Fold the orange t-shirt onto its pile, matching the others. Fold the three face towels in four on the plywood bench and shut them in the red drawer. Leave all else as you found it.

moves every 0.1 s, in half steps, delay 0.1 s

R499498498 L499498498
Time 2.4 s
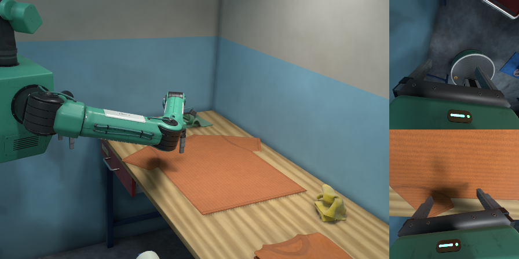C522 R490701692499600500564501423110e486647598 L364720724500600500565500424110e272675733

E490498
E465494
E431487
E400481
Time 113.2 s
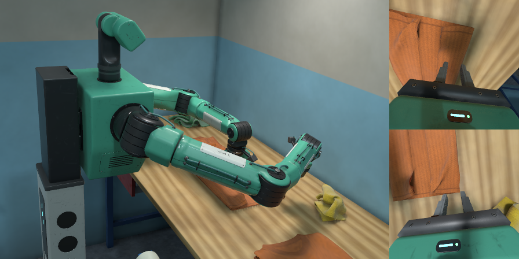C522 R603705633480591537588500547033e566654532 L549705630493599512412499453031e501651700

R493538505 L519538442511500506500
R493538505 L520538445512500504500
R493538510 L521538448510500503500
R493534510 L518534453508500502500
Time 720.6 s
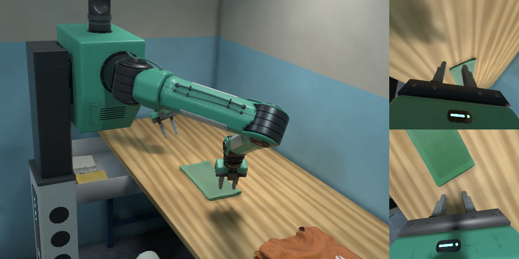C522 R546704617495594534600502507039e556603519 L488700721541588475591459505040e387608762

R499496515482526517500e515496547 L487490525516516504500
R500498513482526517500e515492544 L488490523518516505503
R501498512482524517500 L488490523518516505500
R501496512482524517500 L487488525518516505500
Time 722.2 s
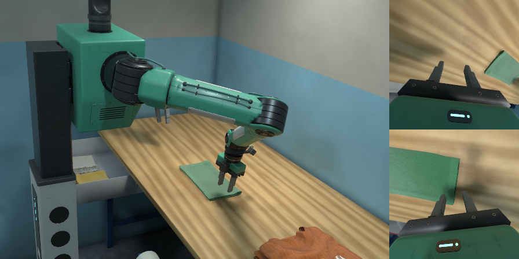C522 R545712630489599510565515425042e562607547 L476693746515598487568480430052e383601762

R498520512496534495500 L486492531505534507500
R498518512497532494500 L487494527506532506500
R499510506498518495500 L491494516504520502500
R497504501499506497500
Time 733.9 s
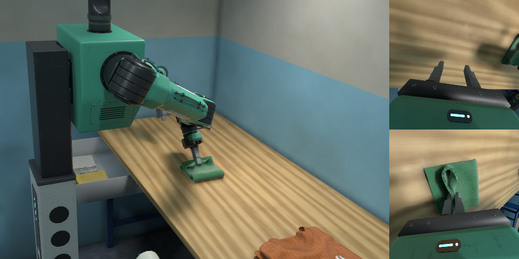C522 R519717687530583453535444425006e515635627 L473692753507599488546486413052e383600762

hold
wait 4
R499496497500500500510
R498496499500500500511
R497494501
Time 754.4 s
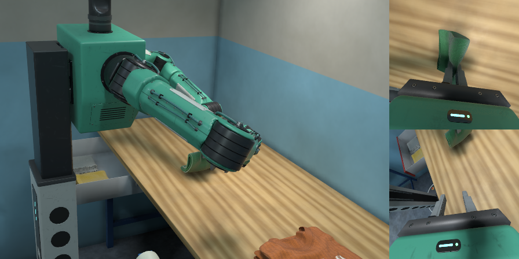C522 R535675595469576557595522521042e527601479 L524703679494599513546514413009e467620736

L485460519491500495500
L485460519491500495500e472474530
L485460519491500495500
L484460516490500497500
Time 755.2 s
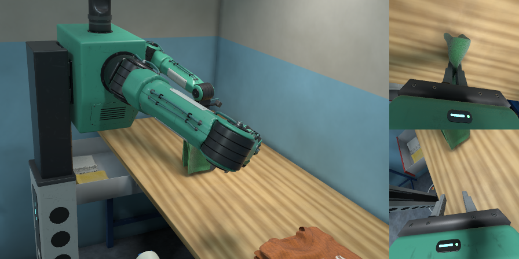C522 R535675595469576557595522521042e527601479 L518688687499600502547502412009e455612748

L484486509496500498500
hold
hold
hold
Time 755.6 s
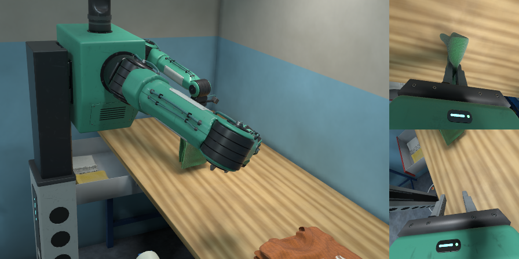C522 R535675595469576557595522521042e527601479 L516686688500600501547501411009e450610751

hold
L497498501
hold
hold
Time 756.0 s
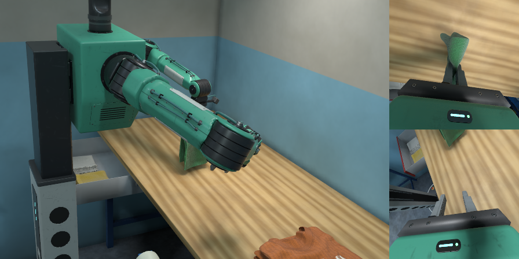C522 R535675595469576557595522521042e527601479 L516686688500600501547501412009e450610751

hold
hold
hold
hold
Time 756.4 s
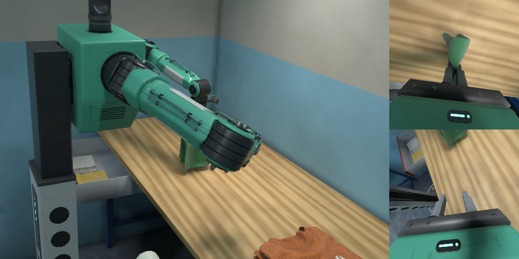C522 R535675595469576557595522521042e527601479 L516686688500600501547501412009e450610751

hold
hold
hold
hold
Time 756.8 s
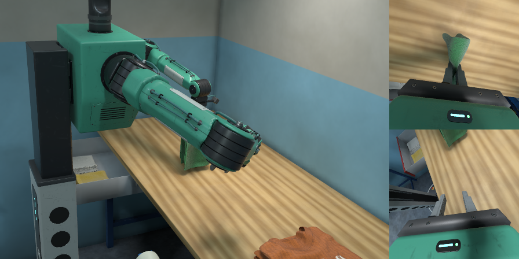C522 R535675595469576557595522521042e527601479 L516686688500600501547501412009e450610751

hold
hold
hold
hold
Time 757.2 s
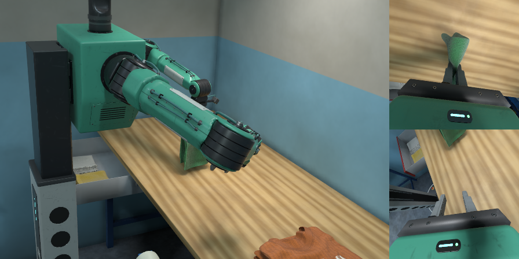C522 R535675595469576557595522521042e527601479 L516686688500600501547501412009e450610751

hold
hold
hold
hold
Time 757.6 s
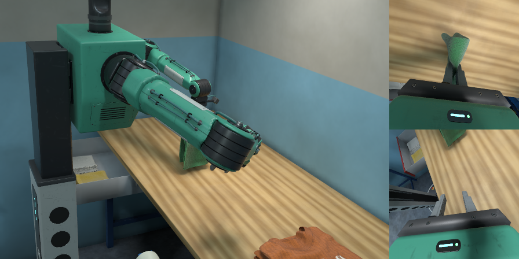C522 R535675595469576557595522521042e527601479 L516686688500600501547501412009e450610751

hold
hold
hold
hold
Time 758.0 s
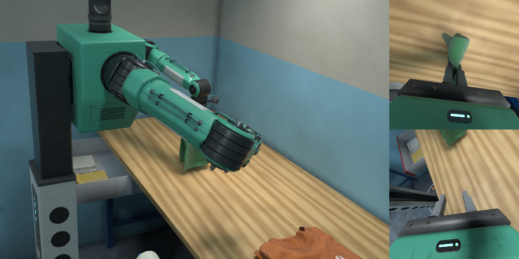C522 R535675595469576557595522521042e527601479 L516686688500600501547501412009e450610751

hold
hold
hold
hold
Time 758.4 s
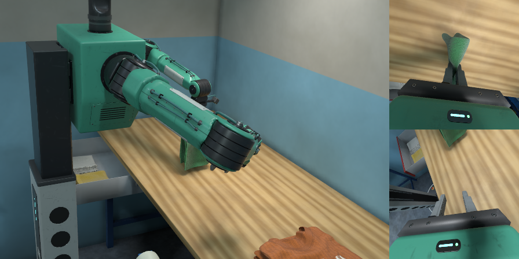C522 R535675595469576557595522521042e527601479 L516686688500600501547501412009e450610751

hold
hold
hold
hold
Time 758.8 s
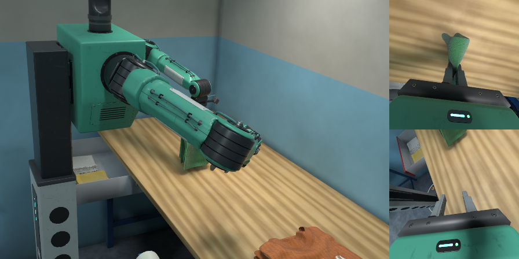C522 R535675595469576557595522521042e527601479 L516686688500600501547501412009e450610751

hold
hold
hold
hold
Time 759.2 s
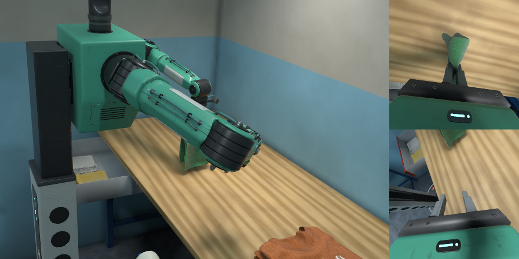C522 R535675595469576557595522521042e527601479 L516686688500600501547501412009e450610751

hold
hold
L467498519
L436498538
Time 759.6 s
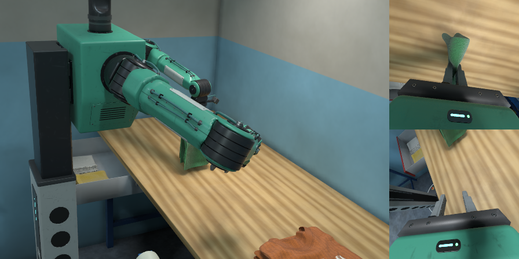C522 R535675595469576557595522521042e527601479 L515686688500600501546501411009e450610751

L420498547
L420496547e421486532
L423498545e420482530
L426498544
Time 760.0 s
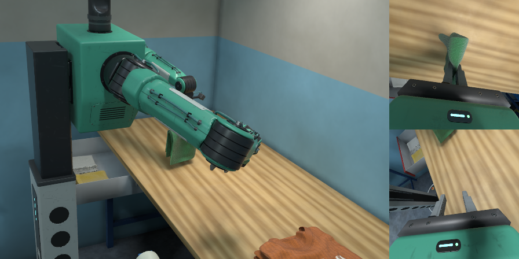C522 R535674595470576557595522521042e527601479 L499685698500600501547500412009e435608758

L424498543
L422498544
L422498544
L423498545
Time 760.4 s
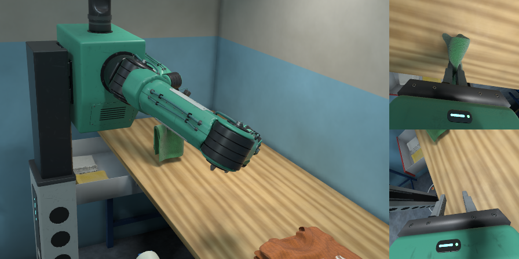C522 R535675595469576557595522521042e527601479 L483685708500600500547500411009e415605763

L425498546
L425498546
L424498543
L424498543
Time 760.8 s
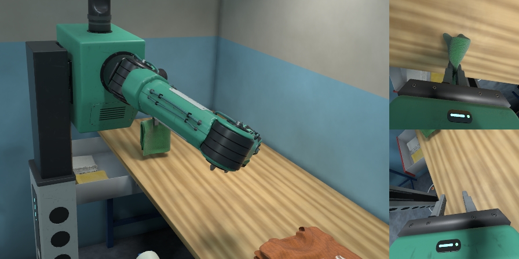C522 R535675595469576557595522521042e528601479 L467685718500600500547500411009e394602764

L424496543
L424496543
L424498543
L424500543
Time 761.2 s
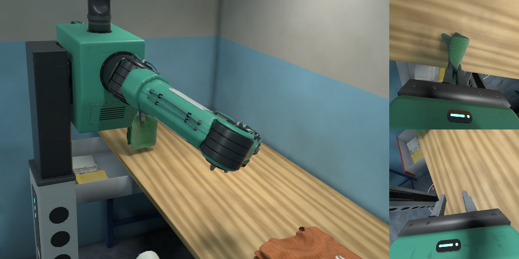C522 R535674595469576557595522521042e528601479 L451685727500600500546501411009e373596760

L422500535
L419500529
L419502524e421474457
L417502523e425474450
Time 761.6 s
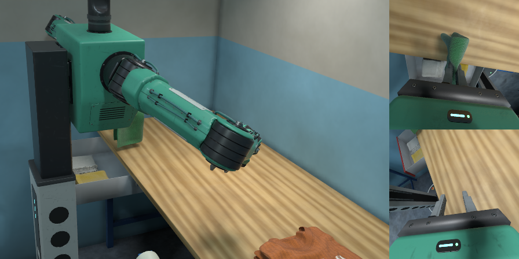C522 R535674595469577557595522521042e528601479 L434685735500600501546501411009e354590752

L420502522e430472449
L419502524e434472446
R498500499 L419502524
L419502524
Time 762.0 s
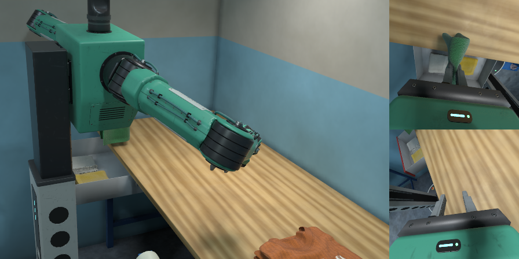C522 R535675595469577557595522521042e528602479 L416686740500600501546501411009e338584740

L417502523
L420502522
L430504517500498500500e464480453
L439506512504498502500e471486461
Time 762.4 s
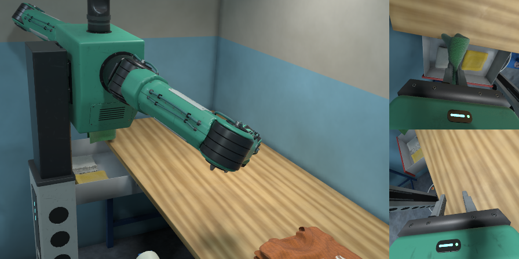C522 R535675595470577557595522521042e528602479 L399687745499600501547501412009e328577729

L443508508504500502500e479480471
L443508508504500502500e483480473
L442508510504500502500
L442506510504500502500
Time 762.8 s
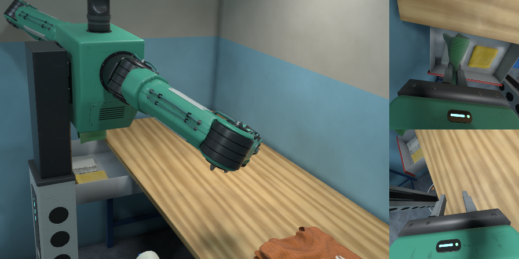C522 R535675595469577557595522521042e528601479 L387689748498600503547504412009e323573721

L442506507504500502500
L445510509504500502500
L461522513505500503500
L475534516505500503500e501518510
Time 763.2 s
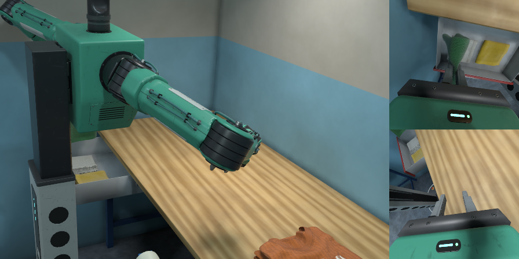C522 R535675595470577557595522521042e528602479 L375691750496600506547507412009e320569716

L483540518504500502500
L482540520504500502500
L482540520506500501500
L483540518506498501500
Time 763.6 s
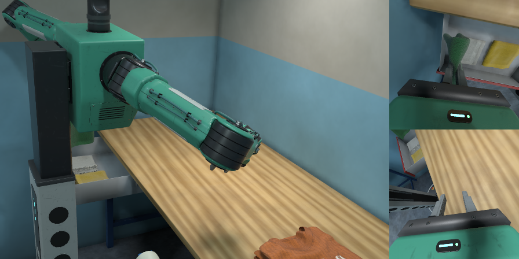C522 R535675596470577557595522521042e528601479 L371700754495599509546510412009e322573720

L483540518505498503500e508528518
L484536516e510522519
L490522510504500502500
hold
